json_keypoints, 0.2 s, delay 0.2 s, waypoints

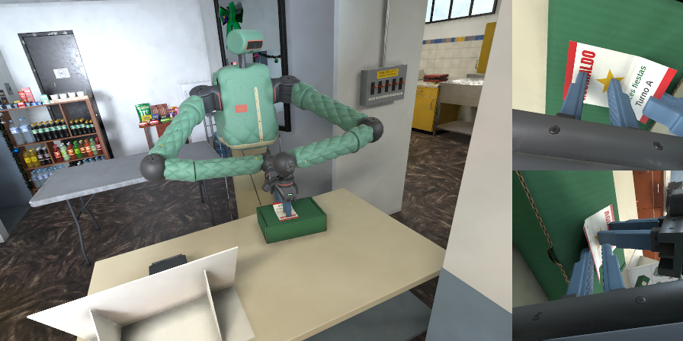R 674 37 100, 86 6 -51, 50 3 86, 12. L 742 42 87, 0 0 -100, -100 -5 0, 27. Base. Camera 1653 -169 676, -91 10 -39, 15 98 -10
{"right": {"points": [571.0, 29.8, 160.8, 666.2, 36.0, 86.3, 682.4, 37.0, 114.0]}, "left": {"points": [741.4, 41.5, 207.1, 718.3, 40.5, 87.0, 765.2, 43.0, 87.2]}, "base": [0.0, 0.0, 0.000]}

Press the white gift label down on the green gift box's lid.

{"right": {"points": [555.2, 25.8, 164.4, 651.5, 32.2, 91.3, 667.3, 33.1, 119.3]}, "left": {"points": [741.8, 41.2, 200.4, 719.0, 40.1, 80.3, 766.2, 42.6, 80.6]}, "base": [0.0, 0.1, 0.001]}
